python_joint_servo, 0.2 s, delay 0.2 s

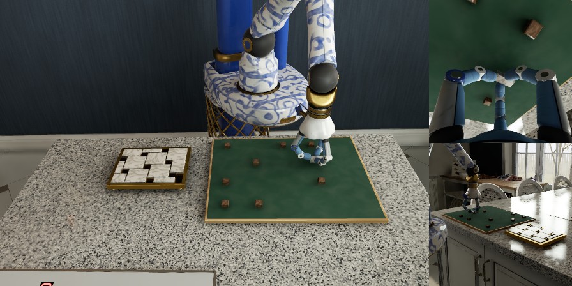R joints -19 32 -28 112 23 41 -86, 487 -22 26, 1 0 -100, 45 89 1, 17, tips 0 -16 132, 15 8 133, -15 7 133. Torso joints 523. Base. Camera 1227 -547 694, -79 25 -56, 33 94 -5
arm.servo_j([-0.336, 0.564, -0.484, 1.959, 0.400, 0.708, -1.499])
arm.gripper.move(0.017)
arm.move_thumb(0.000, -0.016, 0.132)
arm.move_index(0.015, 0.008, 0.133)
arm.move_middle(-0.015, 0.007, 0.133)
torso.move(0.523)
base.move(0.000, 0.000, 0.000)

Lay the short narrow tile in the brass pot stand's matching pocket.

arm.servo_j([-0.306, 0.510, -0.556, 1.963, 0.388, 0.767, -1.405])
arm.gripper.move(0.002)
arm.move_thumb(0.000, -0.013, 0.130)
arm.move_index(0.007, 0.005, 0.127)
arm.move_middle(-0.007, 0.004, 0.128)
